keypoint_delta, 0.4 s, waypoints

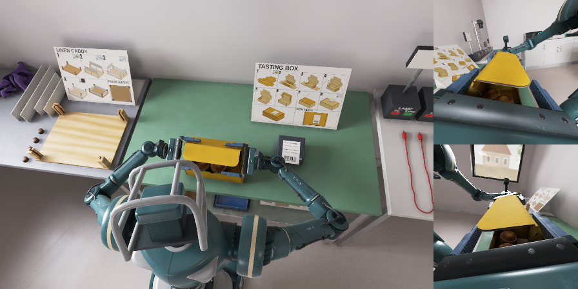R -59 1053 537, -99 0 17, 16 -35 92, 110. L -188 1049 562, 98 -1 -18, -16 34 -92, 110. Base. Camera 1220, -8 86 50, 100 9 0

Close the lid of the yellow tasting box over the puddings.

R512485496499445492501553508 L488484500498448493502554508 B500500500
